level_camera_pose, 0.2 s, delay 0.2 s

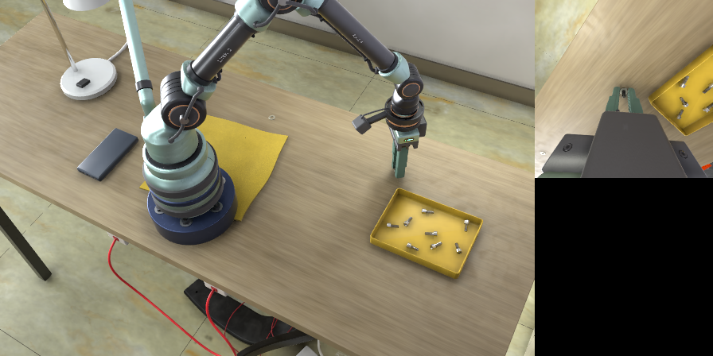R 159 959 777, -1 100 0, 13 0 -99, 15. Camera 980, -8 78 63, 99 11 0
R540740444499600500513500401015

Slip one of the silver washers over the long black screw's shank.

R540741444499600500513500401030
